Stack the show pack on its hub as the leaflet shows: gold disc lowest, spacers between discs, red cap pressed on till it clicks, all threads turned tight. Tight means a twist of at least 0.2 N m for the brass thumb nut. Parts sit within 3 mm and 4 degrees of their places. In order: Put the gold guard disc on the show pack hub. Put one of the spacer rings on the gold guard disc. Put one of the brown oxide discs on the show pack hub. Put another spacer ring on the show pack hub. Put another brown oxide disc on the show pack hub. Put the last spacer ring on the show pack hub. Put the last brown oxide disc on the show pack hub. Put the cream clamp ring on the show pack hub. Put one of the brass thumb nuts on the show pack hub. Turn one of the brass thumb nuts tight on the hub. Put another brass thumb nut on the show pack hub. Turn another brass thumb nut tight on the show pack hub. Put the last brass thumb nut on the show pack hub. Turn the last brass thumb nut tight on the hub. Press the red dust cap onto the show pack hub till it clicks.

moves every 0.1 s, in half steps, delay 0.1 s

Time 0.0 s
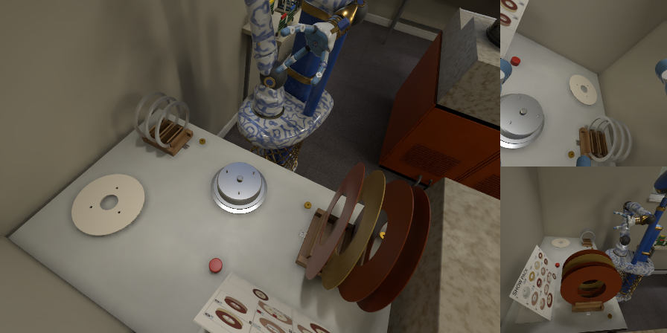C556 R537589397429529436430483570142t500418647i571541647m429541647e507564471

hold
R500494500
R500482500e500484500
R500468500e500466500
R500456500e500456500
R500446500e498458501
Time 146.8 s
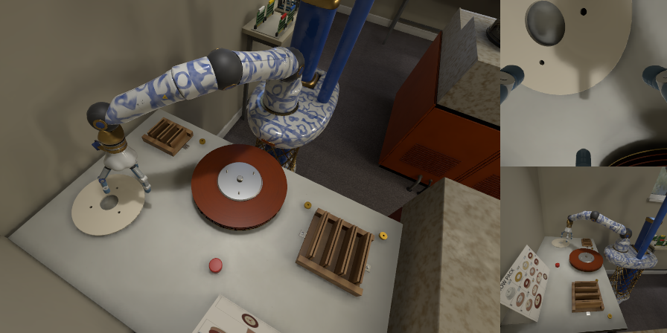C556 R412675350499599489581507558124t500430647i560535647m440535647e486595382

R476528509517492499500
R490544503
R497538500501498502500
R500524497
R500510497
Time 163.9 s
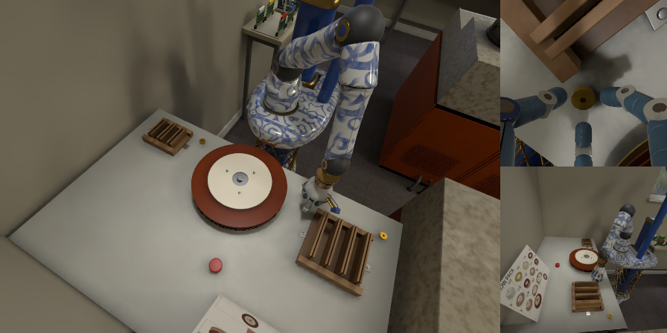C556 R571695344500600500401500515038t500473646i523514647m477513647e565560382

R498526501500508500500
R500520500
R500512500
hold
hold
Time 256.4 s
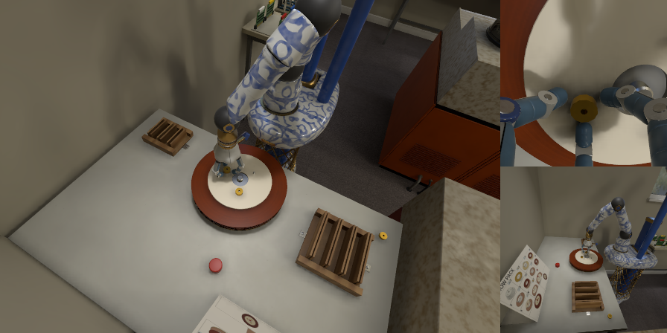C556 R493681369500600500546500411037t500473646i523514646m477514647e537552387

R500500500500392500500
R500500500500392500500
R500500500500394500500
R500500500500426500500
R500500500500468500500e497498503
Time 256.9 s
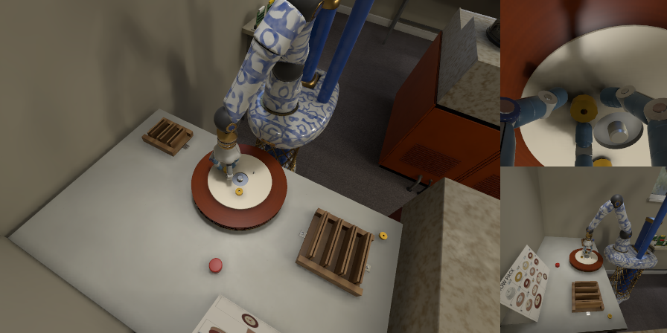C556 R493681369500600500599500483037t500473646i523514646m477514647e529549392

hold
hold
Rt500501500i500499500m501499500
Rt500506500i495497500m506496500
Rt500511500i490494500m510494500
Rt500506498i492495497m508495496
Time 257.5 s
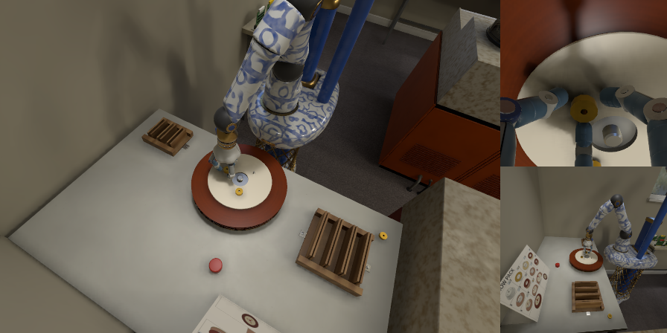C556 R493681369500600500599500486031t500477646i521512647m480512647e530549392

Rt500501500i499499500m502499499
R500500500500504500500t500506498i493496497m508495497
R500498500500512500500t500516493i481489490m519489490
R500498500500526500500t500524487i471483480m529483480
R500500500500560500500t500525486i470483478m530482478
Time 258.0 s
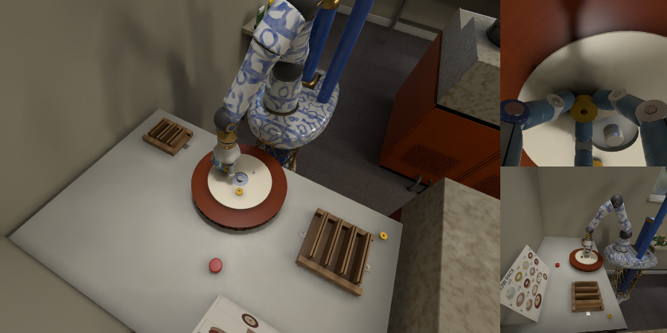C556 R493681369500600500598500480020t500482646i517509646m485509646e531549391

R501498502500592500500t500524486m529482479
R501498502500606500500i470484479m528482479e533512477
R501498502500608500500
R501498502500610500500t500523487
R500498500499610498500e535518476
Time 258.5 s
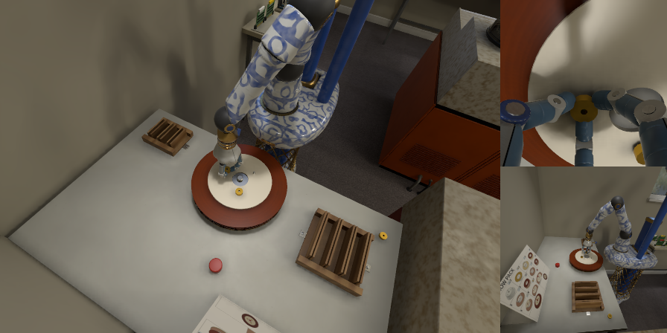C556 R493681369500600500547500412019t500482646i516509646m485509646e538552386

R500498500500610497500
R500498500502608499500
R500498500500608500500i471485480m528483480
R501498502500610500500e536524478
R500498500500608500500
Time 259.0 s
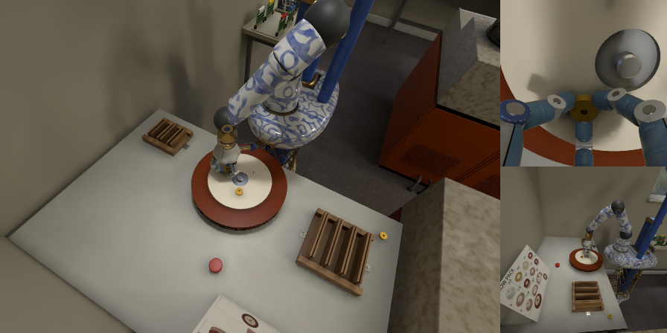C556 R493681369500600500450500414019t500482646i516509646m485509646e547558380

R500498500500610500500
R500498500500608500500e530526480
R500500500500608500500
R500500500500610500500e529530481
R500498500500610500500
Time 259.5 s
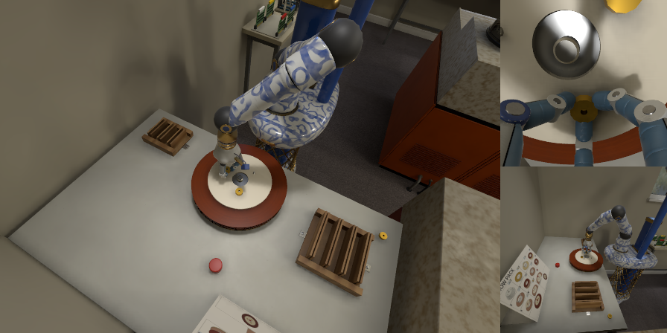C556 R494681369500600500400500497019t500483646i516509646m485509646e555566374

R500498500500608500500e526528484
R500498500500610500500m527482480
R498498501500610500500e521528485
R498498501500602500500
R498498501500566500500
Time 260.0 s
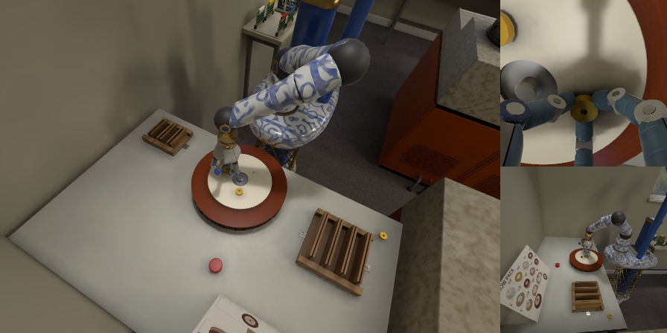C556 R494681369500600500444500583019t500482646i516508646m485509646e561573370

R498498501500524500500
hold
hold
R498498501500510500500
R498498501500518500500
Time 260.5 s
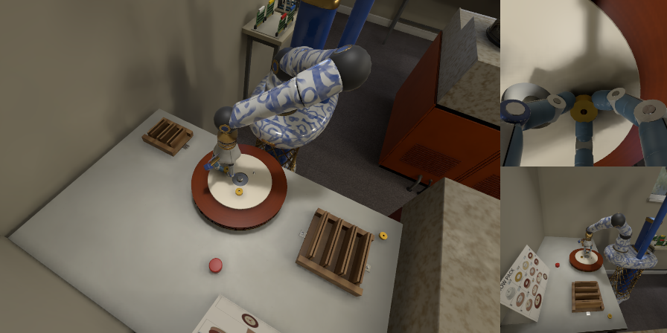C556 R494681369500600500462500593019t500482646i516508646m485509646e561574370

R498498501498522501500
R498498501498524501500i470487480m526481480e507510496
R498498501500524500500
R498498501500522500500
R498498501500524500500
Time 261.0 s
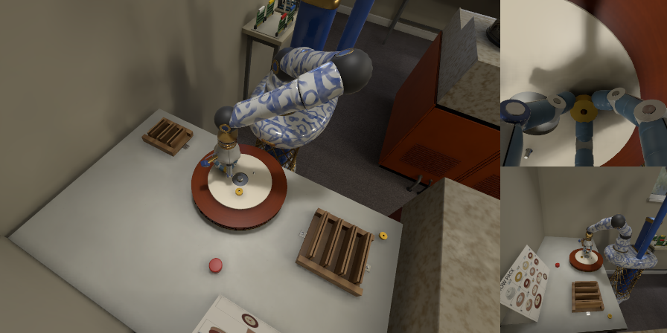C556 R494681369500600500482500598019t500482646i516508646m485509646e562575369

R498498501500522500500
R498498501500514500500
hold
hold
R498498501500510500500
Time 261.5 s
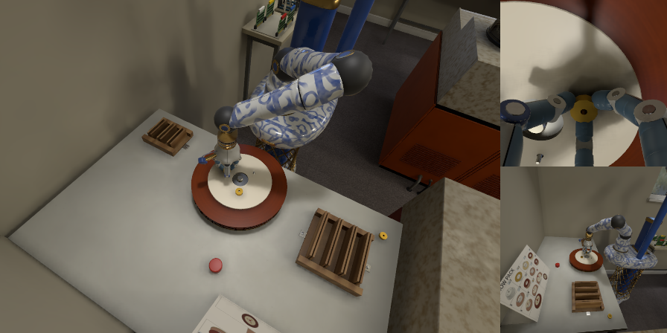C556 R494681369500600500494500600019t500482646i516508646m485509646e563576369

R498498501500520500500
R498498501500524500500i470487480m525480480
R498498501500524500500
R498498501500524500500
R498498501500524500500
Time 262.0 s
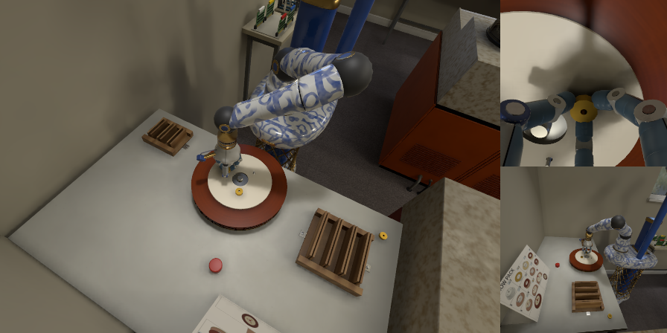C556 R494681369500600500512500599019t500482646i516508646m485509646e563577368

R498498501500524500500e507512496
R498498501500522500500
R498498501500514500500
hold
hold
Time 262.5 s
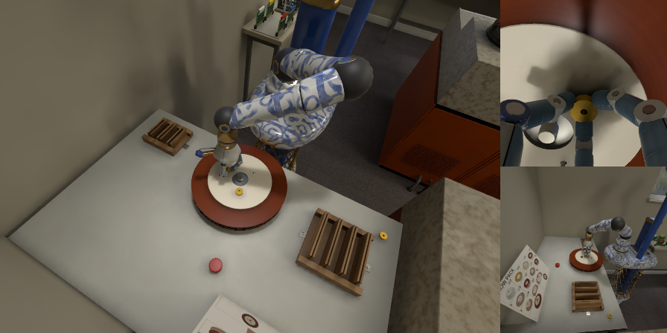C556 R494681369500600500528500596019t500482646i516508646m485509646e564579368

R498498501500510500500
R498498501500520500500
R498498501500524500500
R498498501500524500500i469488480m525479480
R498498501501524502500
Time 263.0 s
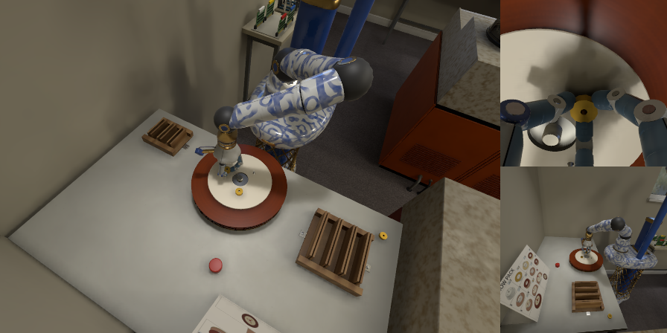C556 R494681369500600500540500592020t500482646i516508646m485510646e564579367

R498498501501524502500
R498498501500524500500
R498498501500522500500
R498498501500514500500t501523487i469489480m524478480
hold
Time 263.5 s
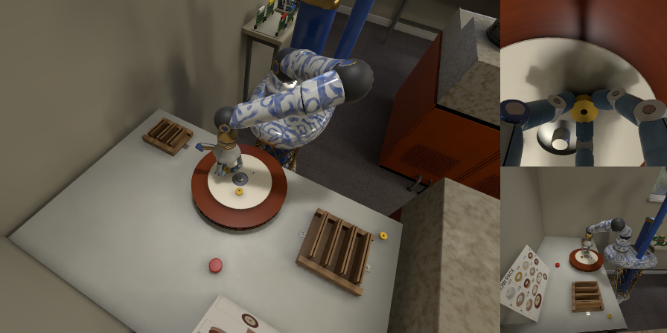C556 R494681369500600500557500582020t500482646i516508646m485510646e565580367

hold
R498498501500502500500
R498498501500504500500
R498498501500514500500
R498498501500522500500e505510496
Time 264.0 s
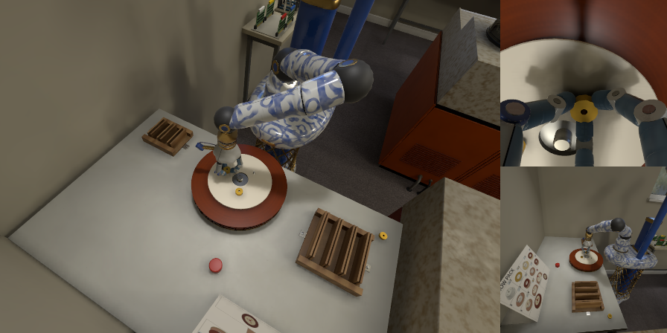C556 R494681369500600500559500580020t500482646i516508646m485510646e565580367

R498498501500526500500t501523487i468490480m524477480
R498498501500526500500
R500498503500518500500
hold
R498498501500504500500
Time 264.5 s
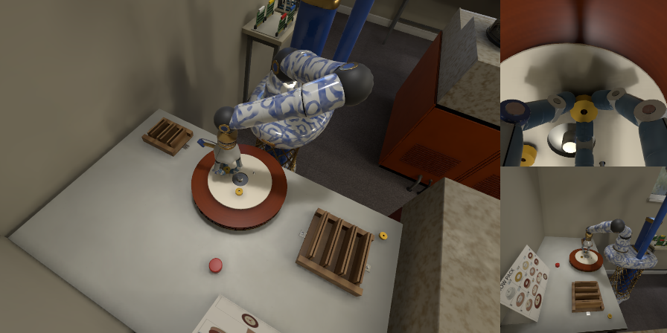C556 R494681369500600500573500569020t500482646i516508646m485510646e566582367

hold
Rt501523487m523476480
R498498501500504500500
R498498501500512500500
R498498501500522500500
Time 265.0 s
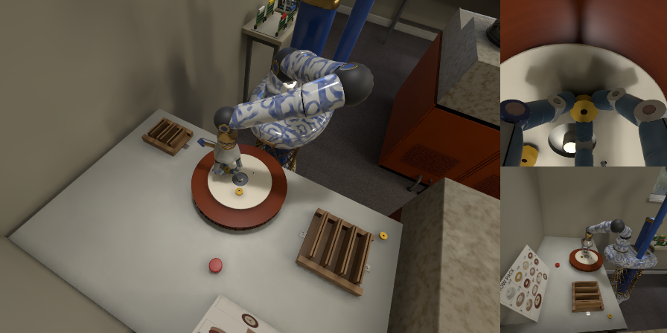C556 R494681369500600500574500567020t500482646i516508646m485509646e566582367

R498498501500528500500
R500498503500528500500
R500498503500518500500t501523487i468491479
hold
hold
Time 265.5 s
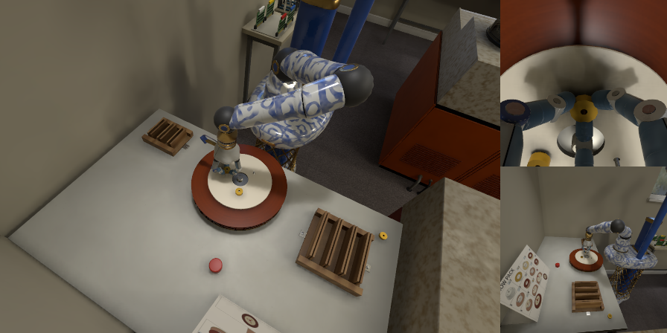C556 R494681369500600500585500553020t500482646i516508646m485509646e566582366

R498498501500514500500
R498498501500524500500e507510496
R500498503500528500500
R500498503500528500500t501523487i467492479m522474480
R500498503500520500500
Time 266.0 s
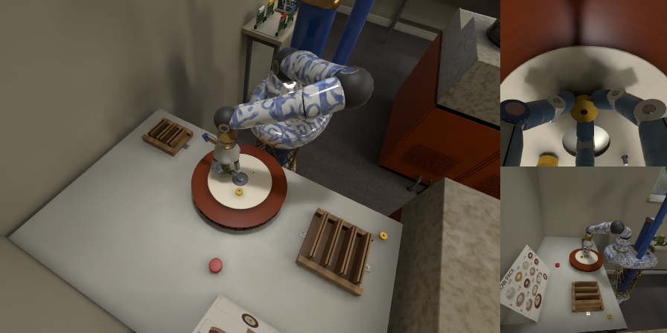C556 R493681369500600500592500539020t500482646i517507646m486511646e567584366

Rt501523487i468494481m523472479
hold
Rt501523487i469496482m523471479
Rt501518491i476493487m521478484
R500498497500498500500t500506497i491499496m507492496
R500498497500494500500t500499500i500501500m499500500
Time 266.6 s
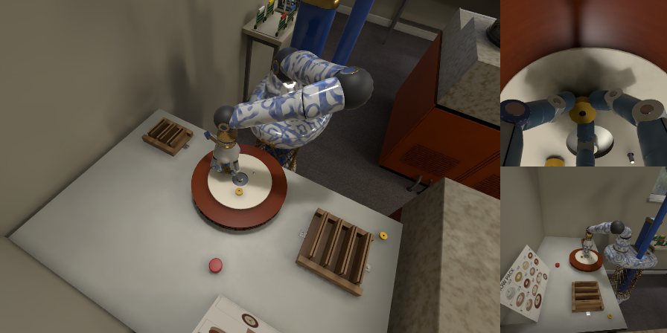C556 R493681369500600499594500535020t500482646i516506646m485512647e566584366

R502498499501492502500t500499500i500501500
R502496499501492502500t500498500i500501500m498500500
R502492499500494500500t500498500i501501499m498500500
R500486500500496500500t500495499i504504499m494502499
R500480500500496500500t500490500i509508500m491504500
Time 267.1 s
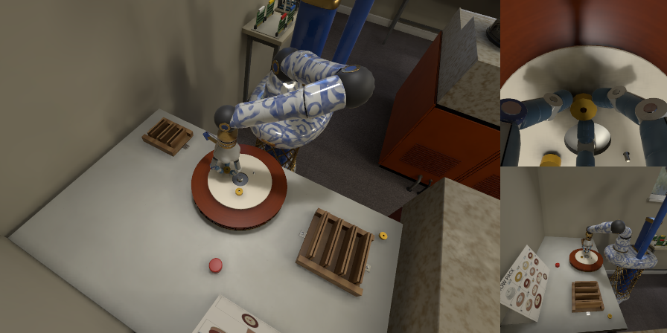C556 R493680369500600500591500541028t500478646i519508646m481513647e567583367

R500478500m492503500
R498482501m495501500
R498486501
R500492500i500501500
hold
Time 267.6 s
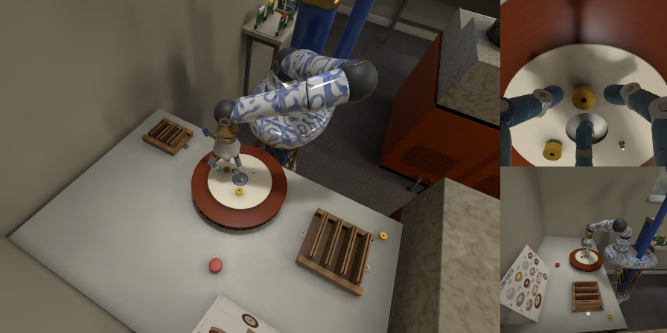C556 R493675369500600500591501541046t500469646i527515646m473516647e568580368

hold
R507498496502496499500
R518496490502492499500
R531492481500482497500e527498511
R546490474500472497500
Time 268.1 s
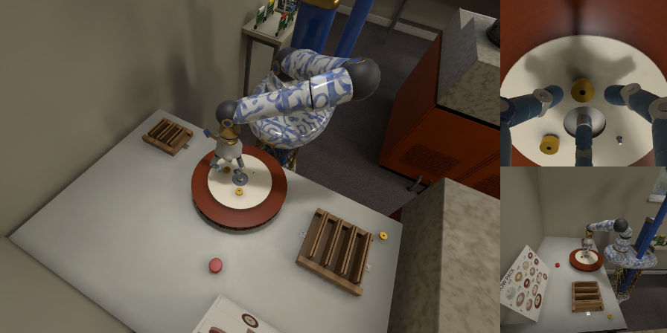C556 R497674367501600500588499548046t500469646i527516646m473516647e571580370

R563488463500462497500
R579486454500454497500
R591486450502448496500e563486544
R595486449502444496500e560490543
R598488449502444496500e553490544
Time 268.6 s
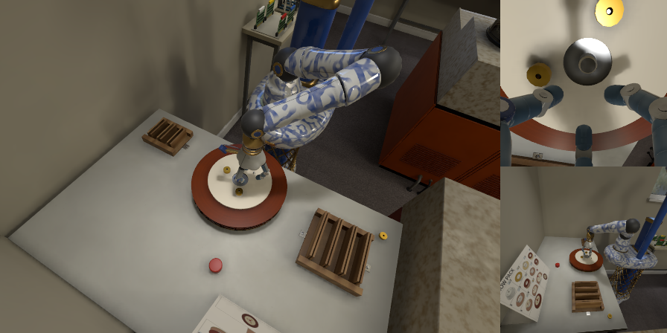C556 R519671355502600503560497580046t500469646i527516646m473516647e587576380

R601490449502444496500e545490544
R602494451500442494500e539494540
R603496452500442494500
R602500456500444497500
R605500456500444497500
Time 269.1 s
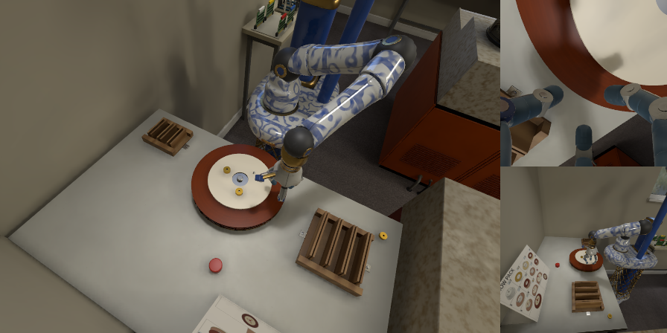C556 R546670342503600506510494599046t500469646i527516646m473516647e598575391

R603502458499444496500e526504525
R604502459499444496500e524508522
R606502461499444496500e521510519
R605502464497444497500
R604502465497444497500
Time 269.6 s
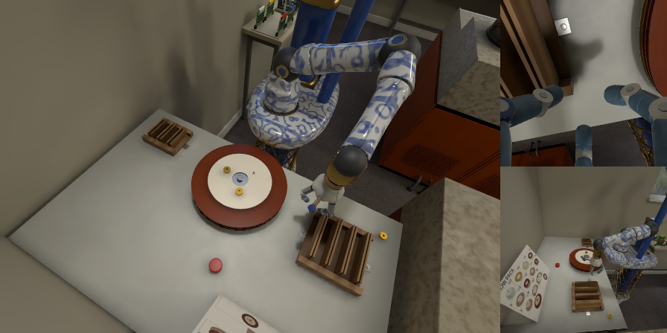C556 R575670332501600507459494591046t500469646i527516646m473516647e604577396

R607504465497444497500
R606506468496444498500e517520504
R608508469495444497500e518526503
R607510472495444497500e514528498
R607514472495442497500e512532493
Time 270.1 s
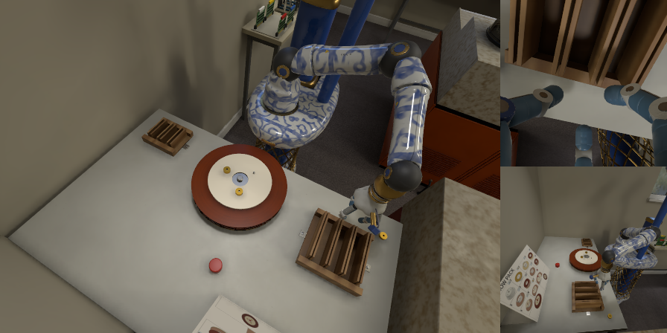C556 R604672324499600505418496558046t500469646i527516646m473516647e608583397

R607520475495442497500
R604524478495444497500
R597528478495446497500
R588532481495452497500
R562540487496466495500
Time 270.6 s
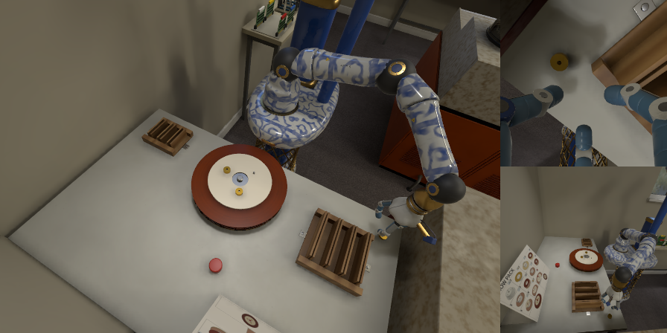C556 R631679318498600501401498510046t500469646i527516646m473516647e610595393

R536544493497480497500
R513536494497492497500
R503526497
hold
R500504500500500500500
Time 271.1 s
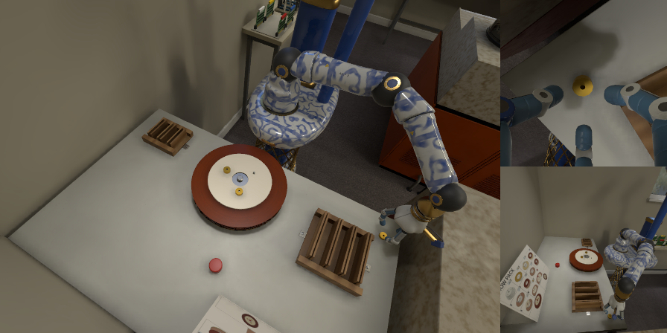C556 R636687317500600500400500501046t500469646i527516646m473516647e610601391

R500500500
hold
Rt500502500i498499500m502498500
R500502500500502500500i497498499m503498499
R500506500500504500500t500510497i487492495m514492495
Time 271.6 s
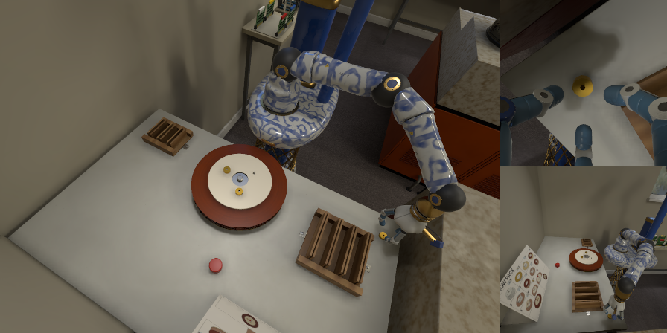C556 R636688317500600500400500501043t500470646i526515646m475514646e610601390

R500514500500510500500t500503500i498498500m502499500
R500520500500514500500t500507498i492495498m509495497
R502524499500516500500t500497502i504502503m495503503e504524499
R502528499500518500500i504502502
R503532500499514498500i505503502m494503502
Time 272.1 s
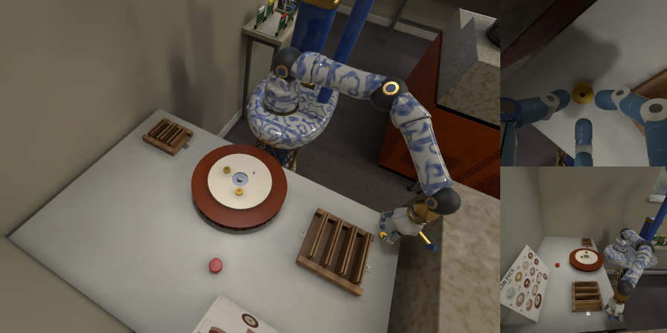C556 R636693317499600500401499514033t500474646i521512646m479512646e611606390

R502534499499508498500
R500528500
R500518500
hold
hold
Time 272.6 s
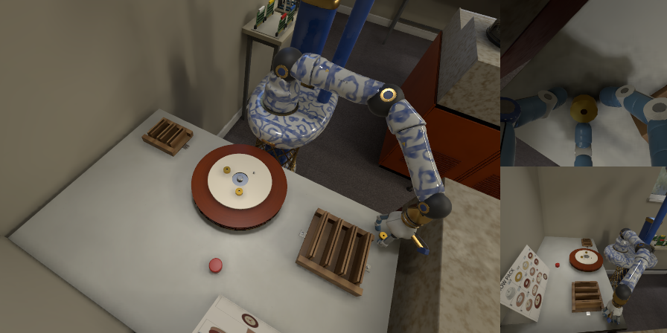C556 R637699317500600500401500517038t500473647i523513647m477513646e611609389

Rt500503500i498499500m502499500
Rt500509500i493496500m507496500
Rt500507500i495497500m506497500
Rt500510496i487493495m513493495
Rt500519490i476486486m524487486
Rt500525486i470482478m529483479
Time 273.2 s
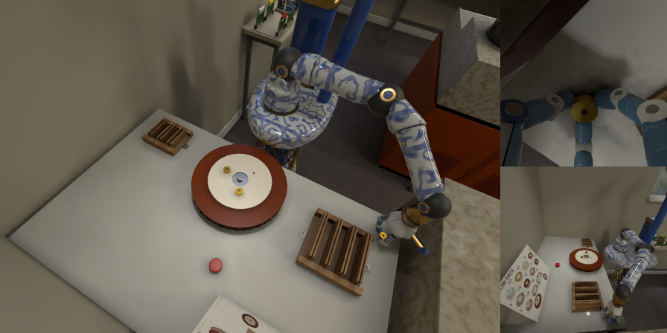C556 R637699317500600500401500517022t500482646i517510646m484509645e611609389

Rt500523487i471483479m528484480
Ri471484480
hold
hold
R498492501
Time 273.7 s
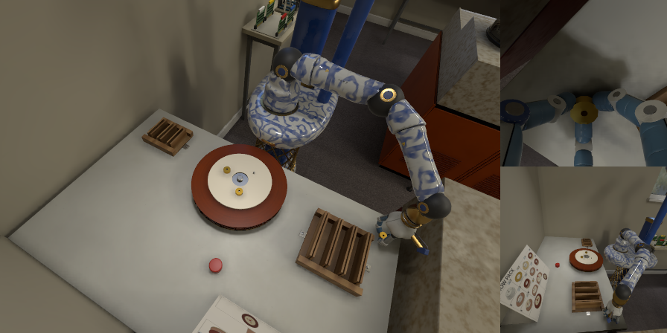C556 R637699317500600500401500517019t500483645i516509645m484509645e611609389

R498480501
R497462503502494499500
R495446504500484497500
R485428507499464493500
R475414513500448487500e490416519
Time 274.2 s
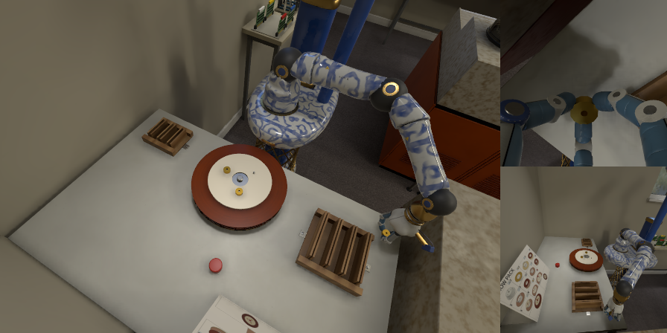C556 R636690317502600500400502508019t500483645i516509645m484509645e610599392

R455408517498432486500e478402521
R438412523497420487500e466398518
R424424528494414487500e453398516
R414434531491410486500i472483480e445404512
R406444535490408488500e437412512
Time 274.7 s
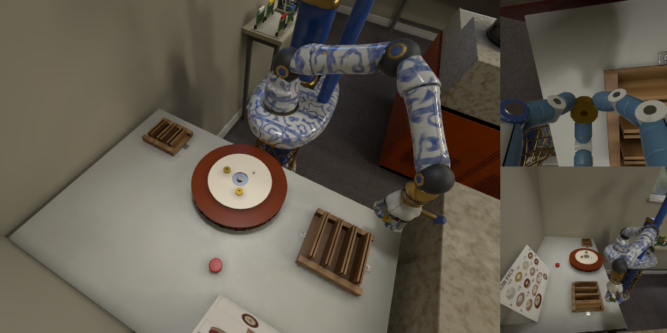C556 R621668323515599502419514443019t500483645i515509645m484509645e601572397

R402452536488410489500e431420511
R399460538484412490500e427426512
R399466541482412491500e425432513
R398470544481412493500e423438518
R398474544479414494500e423446520
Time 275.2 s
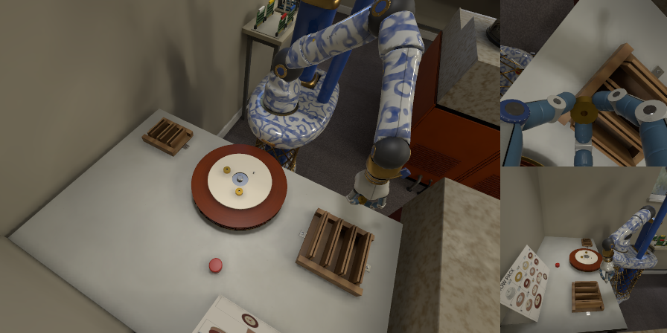C556 R595657333524597503489506401019t500483645i516509645m484509645e581552401

R401480547479414497500
R401484550477414498500
R399490551477414501500
R399496551476414502500
R399504551475414505500
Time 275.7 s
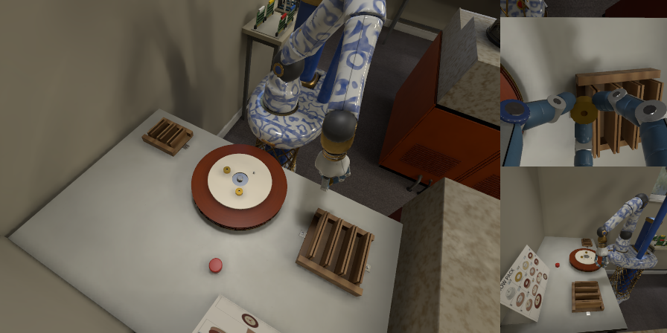C556 R569653346525597502563485423019t500483645i516509645m484509645e560540409

R399510551477416507500e455482525
R399518548479418510500
R403526543482422513500
R403536540486428517500
R404542539490434519500
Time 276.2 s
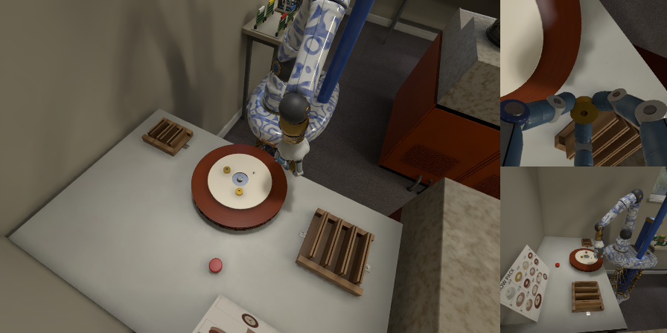C556 R543657358519598499598481491019t500483645i516509645m484509645e550538413

R409544535494444521500
R416546531497454521500
R435544526498466520500
R453540519500476516500
R472530510502488512500
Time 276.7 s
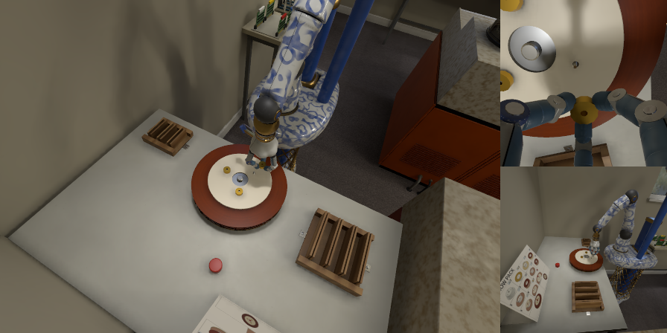C556 R522669367504600500594496534019t500483645i516509645m484509645e546540405

R485522504501496507500
R496512501
hold
hold
Rt500522488i472482480
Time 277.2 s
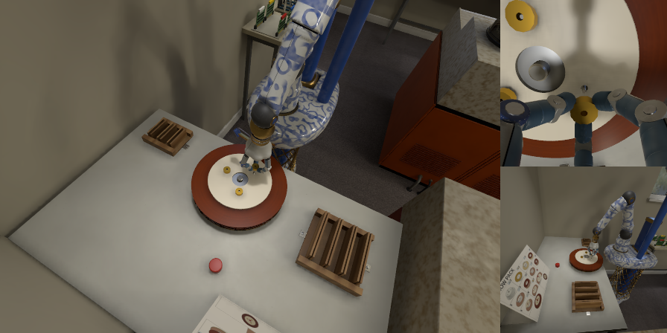C556 R519673368500600500593500537019t500483645i516509645m484509645e546542402

hold
R500504500
R498512501
R498520501
R497524500
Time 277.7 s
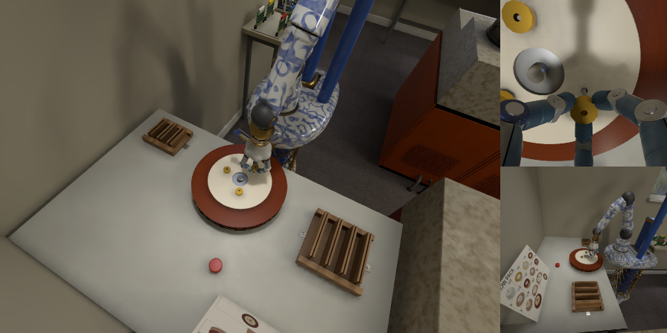C556 R519676368500600500593500537019t500483645i516508645m485509645e545543400

R498520501
R500512500e484504493
R500510500e483502496
R499508498e486504496
R500508500e489504496
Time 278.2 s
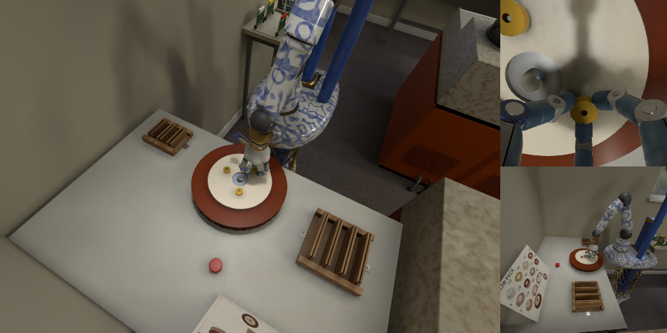C556 R518680368500600500593500537019t500483645i516508645m485509645e541544397

R500508500e488502495
R500508500i471484479m526484481e489502496
R500506500e490502498
hold
hold
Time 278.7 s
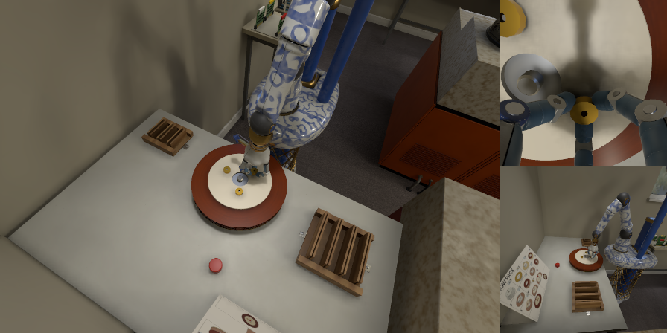C556 R519681368500600500593500537019t500483645i516508645m485509645e539545397

R499504498500516500500
R499504498500538500500
R500504500500568500500
R500504500500596500500
R499504498500610500500e531510484
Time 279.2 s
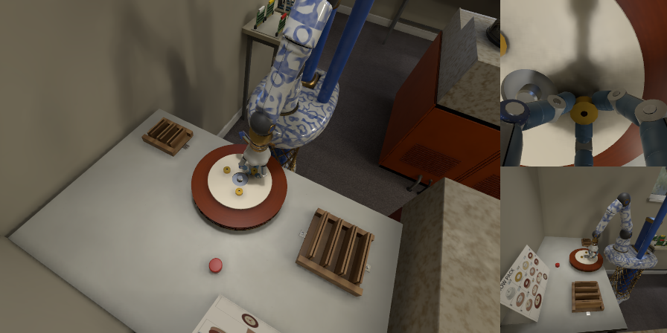C556 R518681368500600500600500492019t500483645i516508645m485509645e542545396

R499504498499614498500
R499504498499614498500e534512484
R499504498500612500500
R499502498500612500500
R499502498500614500500
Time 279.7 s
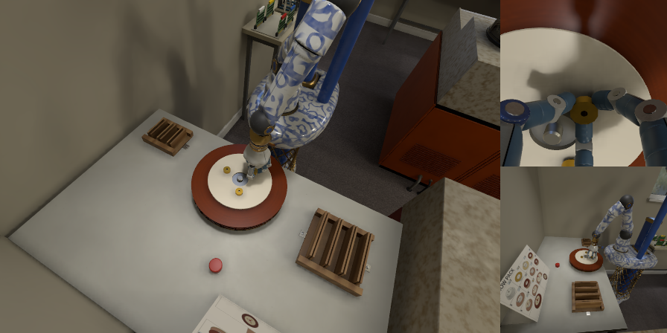C556 R518681368500600500544500410019t500483645i516508645m485509645e551548393

R499504498500612500500e539518481
R499502498500612500500i470485479m525483482
R499502498499614498500e540522482
R497502500499612498500
R499502498500614500500
